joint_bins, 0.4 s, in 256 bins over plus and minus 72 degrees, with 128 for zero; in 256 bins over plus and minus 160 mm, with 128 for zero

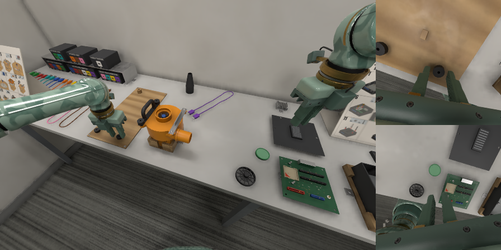R joints 128 63 -105 116 142 -115 81, 441 -302 1019, 0 -2 -100, 17 -99 2, 14. L joints 89 49 -90 91 112 -98 64, 541 291 833, 0 1 -100, -14 -99 -1, 33. Torso joints 258. Base. Head 0 48. Camera 179 0 1291, 67 0 -74, 0 -100 0

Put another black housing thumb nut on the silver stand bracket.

128 128 128 128 128 128 128 32 126 127 128 127 126 130 127 77 128 128 128 128 128 128
